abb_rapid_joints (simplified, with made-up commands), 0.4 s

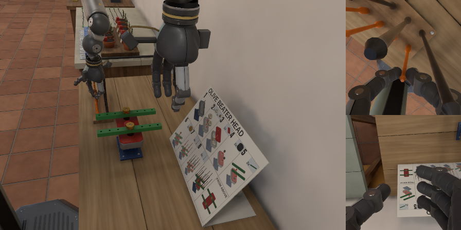R joints 134 52 -134 106 -77 23 46, 505 -356 478, -1 1 -100, 0 100 1, 34, tips 0 -26 145, 23 25 147, 0 26 147, -23 25 147. L joints 79 38 -124 112 -60 -21 -73, 360 222 144, -6 9 -99, 57 -81 -10, 3, tips 0 12 145, 23 -103 129, 0 -9 148, -23 -102 129. Torso joints 929. Base. Camera 356 -762 746, 29 76 -59, 95 -30 8
T_ROB_R: MoveAbsJ [134.5,52.0,-134.0,105.5,-76.5,23.4,46.2], v10, fine, tool0;
T_ROB_R: g_MoveTo 33.9;
T_ROB_R: Set_thumb [0.0,-26.1,145.0];
T_ROB_R: Set_index [23.0,25.0,146.9];
T_ROB_R: Set_middle [0.0,25.5,147.1];
T_ROB_R: Set_ring [-23.0,25.2,146.8];
T_ROB_L: MoveAbsJ [79.5,37.8,-124.4,112.0,-59.9,-20.6,-73.2], v10, fine, tool0;
T_ROB_L: g_MoveTo 3.3;
T_ROB_L: Set_thumb [0.0,11.7,145.4];
T_ROB_L: Set_index [23.0,-103.0,128.9];
T_ROB_L: Set_middle [0.0,-9.3,147.7];
T_ROB_L: Set_ring [-23.0,-102.5,129.1];
Set_torso [929.4];
Set_base [0.0,0.0,0.0];

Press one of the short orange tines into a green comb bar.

T_ROB_R: MoveAbsJ [134.5,52.0,-134.1,105.5,-76.5,23.4,46.1], v10, fine, tool0;
T_ROB_R: g_MoveTo 34.1;
T_ROB_R: Set_thumb [0.0,-26.5,145.1];
T_ROB_R: Set_index [23.0,25.8,146.9];
T_ROB_R: Set_middle [0.0,25.7,147.0];
T_ROB_R: Set_ring [-23.0,24.5,146.7];
T_ROB_L: MoveAbsJ [85.1,37.2,-120.7,116.8,-66.6,-16.0,-67.2], v150, fine, tool0;
T_ROB_L: g_MoveTo 0.0;
T_ROB_L: Set_thumb [0.0,4.3,141.6];
T_ROB_L: Set_index [23.0,-94.9,136.0];
T_ROB_L: Set_middle [0.0,2.3,141.7];
T_ROB_L: Set_ring [-23.0,-96.0,134.5];
Set_base [0.0,0.1,0.0];
